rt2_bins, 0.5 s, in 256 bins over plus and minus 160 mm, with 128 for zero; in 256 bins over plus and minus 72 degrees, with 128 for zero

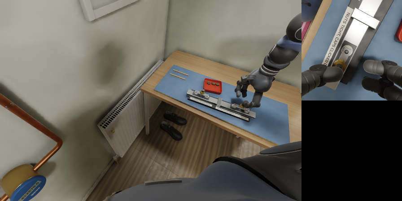R 413 -581 90, -2 1 -100, 94 -33 -2, 30, tips 0 -25 157, 15 27 160, -15 28 160. Base. Camera 137 -14 607, 60 -17 -78, -26 -96 1

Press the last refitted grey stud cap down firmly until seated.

0 127 130 201 128 128 128 191 128 134 122 128 128 128 128 128 128 128 128 128
